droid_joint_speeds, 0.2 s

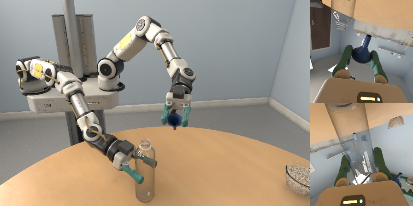R joints -41 77 -21 42 -45 -25 59, 653 274 101, 62 74 -26, -77 64 0, 56. L joints 64 41 44 90 71 34 -117, 617 359 239, 88 -37 -29, 38 92 1, 41. Torso joints 534. Camera 1138 210 549, -89 16 -43, 17 99 2

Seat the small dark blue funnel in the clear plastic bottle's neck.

[0.00, 0.00, 0.00, 0.00, 0.00, 0.00, 0.00, 0.22, 0.09, 0.38, 0.36, -0.15, 0.20, 0.59, -0.50, 0.46, 0.000]
